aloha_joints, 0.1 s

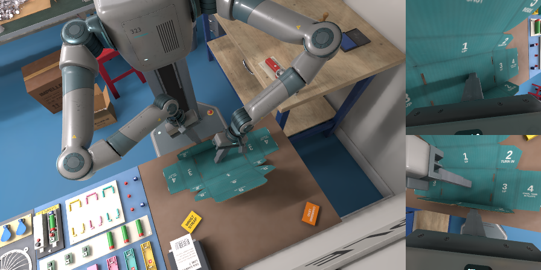R joints 73 23 -102 135 48 -80 118, 411 6 60, 22 25 -94, -1 -96 -26, 0. L joints 89 33 -125 115 71 -31 86, 504 52 16, 4 -47 -88, -4 -88 47, 0. Torso joints 736. Base. Camera 890 -40 999, -47 7 -88, 36 92 -12
[1.560, 0.582, -2.178, 2.005, 1.246, -0.539, 1.502, 0.00, 1.282, 0.407, -1.778, 2.351, 0.839, -1.393, 2.055, 0.00, 0.736, 0.000, 0.000, 0.000]

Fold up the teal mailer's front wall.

[1.549, 0.574, -2.182, 1.992, 1.243, -0.538, 1.498, 0.00, 1.292, 0.440, -1.767, 2.287, 0.855, -1.327, 1.981, 0.00, 0.735, 0.000, 0.000, 0.000]
